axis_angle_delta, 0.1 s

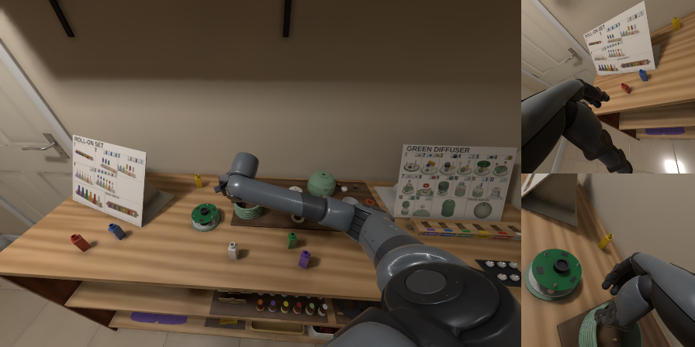R 620 -137 118, 1 0 -100, 99 17 1, 34, tips 16 21 124, 26 72 125, 6 72 125, -13 40 66. L 427 428 291, -1 1 -100, -100 0 1, 96, tips 17 13 122, 29 -106 123, 6 -107 125, -18 -107 121. Base. Head -25 38. Camera 128 -37 611, 71 -33 -62, -43 -90 0

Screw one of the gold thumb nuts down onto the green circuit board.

right position: -1.2 -5.1 0.1; rotation: -0.11 0.32 -0.94 2.1; gripper: 3.4; thumb: 0.0 0.0 0.0; index: 0.0 0.0 0.0; middle: 0.0 0.1 0.0; ring: 0.0 0.0 0.0
left position: 0.0 0.0 0.0; rotation: 0.87 -0.39 0.30 0.1
head: 0.1 0.0
